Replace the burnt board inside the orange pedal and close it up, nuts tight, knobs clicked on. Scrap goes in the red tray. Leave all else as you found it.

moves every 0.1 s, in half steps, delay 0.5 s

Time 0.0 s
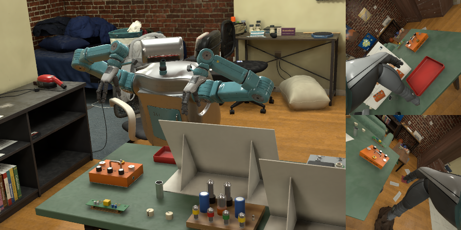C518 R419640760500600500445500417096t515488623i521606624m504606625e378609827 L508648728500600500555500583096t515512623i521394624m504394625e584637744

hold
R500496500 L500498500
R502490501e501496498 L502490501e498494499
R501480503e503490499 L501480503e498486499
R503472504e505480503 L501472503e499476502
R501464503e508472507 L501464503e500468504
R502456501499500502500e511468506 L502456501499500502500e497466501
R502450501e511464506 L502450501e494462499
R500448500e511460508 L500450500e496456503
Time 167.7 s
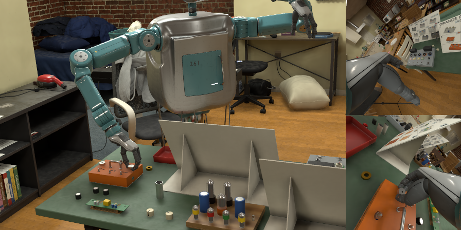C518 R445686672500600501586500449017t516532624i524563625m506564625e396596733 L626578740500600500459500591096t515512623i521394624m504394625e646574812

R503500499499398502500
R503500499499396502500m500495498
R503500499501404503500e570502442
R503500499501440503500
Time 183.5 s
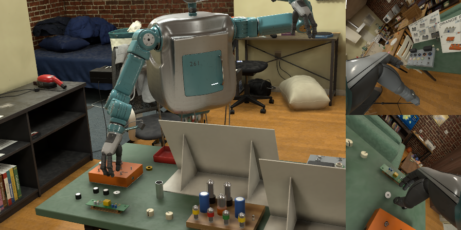C518 R432676645500600500451500413032t515523624i524571625m506571625e429640737 L626578740500600500459500591096t515512623i521394624m504394625e646574811

R462504591502558501500
R465504586502552501500
R474506565502540501500
R483508543502528501500
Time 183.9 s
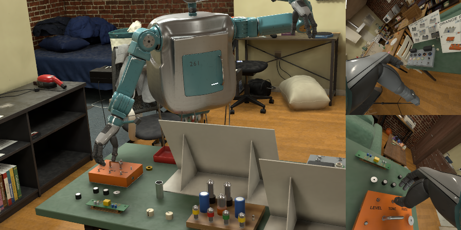C518 R422675667500600499417500445032t515523624i524571625m506571625e431647751 L626578740500600500459500591096t515512623i521394624m504394625e646574811

R490506522503514499500
hold
hold
hold
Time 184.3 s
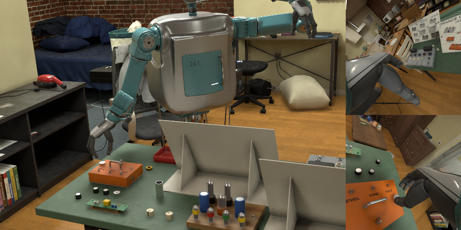C518 R416675683500600499403500475032t515523624i524571625m506571625e434649759 L626578740500600500459500591096t515512623i521394624m504394625e646574811

hold
hold
hold
R504518493
R505534487
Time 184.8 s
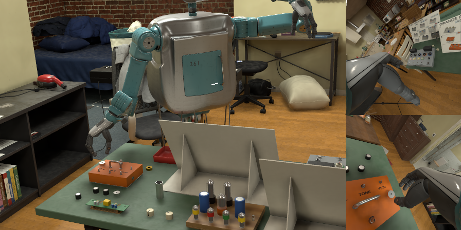C518 R414676687500600500401500484032t515523624i524571625m506571625e436650761 L626578740500600500459500591096t515512623i521394624m504394625e646574811

R504536489
R504532493
R502528496
R500524500
R500514500
R500506500
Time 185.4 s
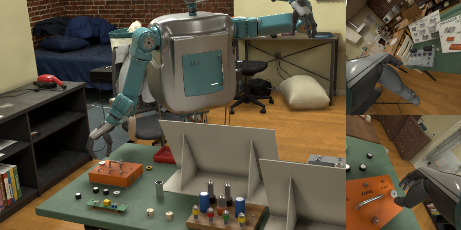C518 R415680686500600500401500484032t515523624i524571625m506571625e437650761 L626578740500600500459500591096t515512623i521394624m504394625e646574811

hold
Ri499499500
Rt500503500i499497500m500497500
Rt500505500i500492500m500492500
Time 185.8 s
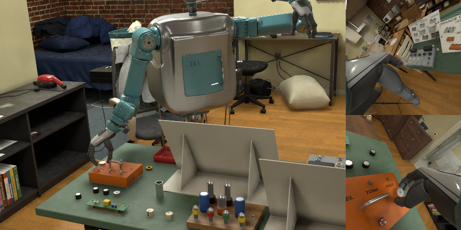C518 R415686685500600500401501484032t515523624i524571625m506571625e438651761 L626578740500600500459500591096t515512623i521394624m504394625e646574811

R500502500500498500500i500490500m500495500
Rt500504500i500495500m500495500
R500502500500496500500t500504500i500496500m500496500
R500502500500494500500t500504500i500499500m500496500e488496505
R502502501500494500500t500502499i500498499m500499499
R502502501500494500500t500508498i499495498m500497498
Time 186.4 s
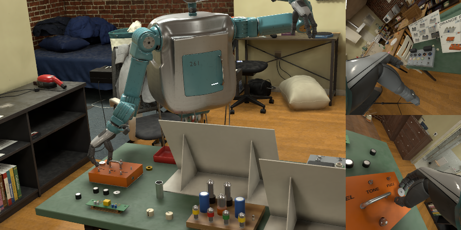C518 R415686685500600500401500484025t515526624i524566625m506566625e438651761 L626578740500600500459500591096t515512623i521394624m504394625e646574811

R500502500500486500500t500513496i499492497m500494497
R500502500500450500500t500514496i498491498m500493497
R500502500500410500500t500514496m499492497
R499502502500392500500e401446578
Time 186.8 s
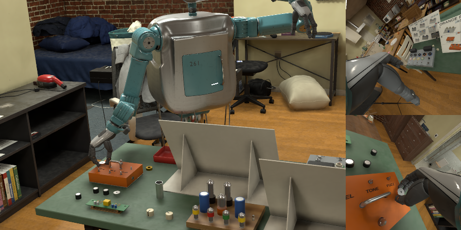C518 R415686685500600500402500481019t516529625i524563626m506563626e437651762 L626578740500600500459500591096t515512623i521394624m504394625e646574811

R501502503501388498500
R501502503501386498500m500494498
R500502504501388498500
R500502504500400500500
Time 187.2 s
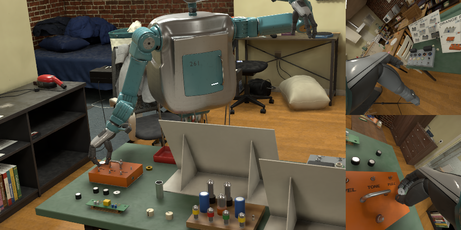C518 R415686685500600500410500456017t516530624i524562625m507562625e429647771 L626578740500600500459500591096t515512623i521394624m504394625e646574811

R500502504501414498500
R500502504501422498500
R499504502501430498500e457418440
R497504501502436501500e486470458
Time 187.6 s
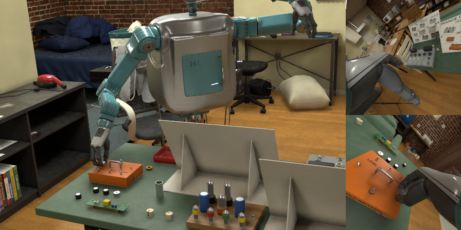C518 R415686685500600500471500404016t516531624i523562626m506562625e405629780 L626578740500600500459500591096t515512623i521394624m504394625e646574811

R496502503502438501500e508520477
R496504503502426501500e521546475
R499504502500406500500t499512496i499491497m500492497
R499504502500390500500
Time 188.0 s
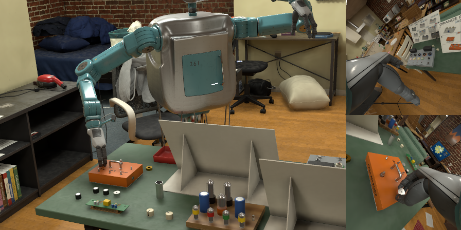C518 R415686685500600500527500404016t516531624i523562626m506563625e392610773 L626578740500600500459500591096t515512623i521394624m504394625e646574811

R499504502503386499500
R499504502502386501500
R497502501501390503500
R496502500502392501500t500515496i499494498m500494497
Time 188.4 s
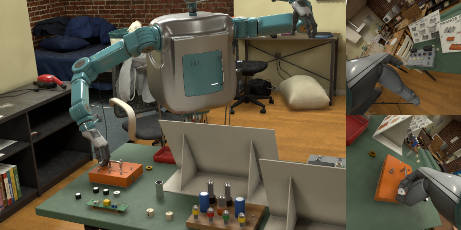C518 R415686685500600500576500435016t516531624i523562626m506563625e393613763 L626578740500600500459500591096t515512623i521394624m504394625e646574811

R497502501502392501500
R498502499502390501500
R498502499502388501500
R498502499500404500500
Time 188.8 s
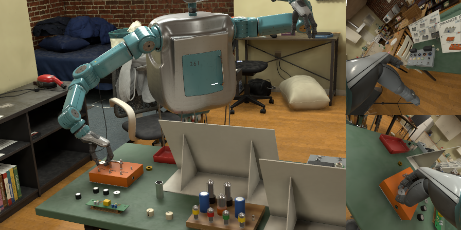C518 R415686685500600499599500511016t515530624i524560625m506562625e399613741 L626578740500600500459500591096t515512623i521394624m504394625e646574811

R500502500499446502500
hold
R500502500502498501500
hold
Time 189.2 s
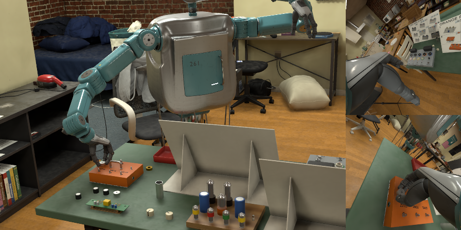C518 R415686685501600500561500579016t514530624i524560625m506562625e409615727 L626578740500600500459500591096t515512623i521394624m504394625e646574811

hold
R500500500t501509498i499496499m500496499
R500498500500502500500t500501500i500499500m500499500
R500494500500508500500t500499500i500501500m500501500
